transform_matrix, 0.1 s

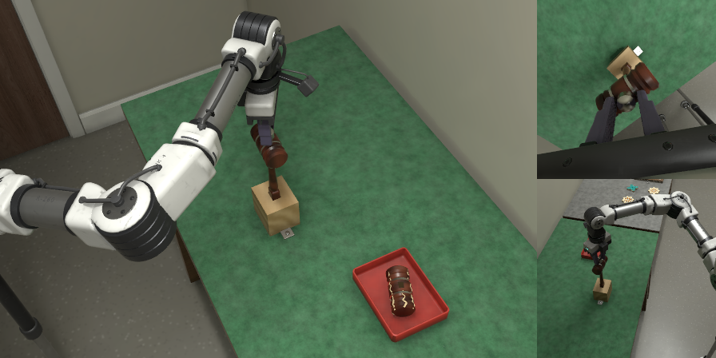R 755 13 264, 0 0 -100, -40 -92 0, 30. Camera 557 -844 1189, 14 62 -77, 95 -30 -8
matrix: 0.918 -0.396 -0.004 0.755 -0.396 -0.918 0.000 0.013 -0.004 0.002 -1.000 0.264; gripper: 0.030

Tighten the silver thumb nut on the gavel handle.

matrix: 0.988 0.156 -0.002 0.755 0.156 -0.988 -0.001 0.013 -0.002 0.000 -1.000 0.264
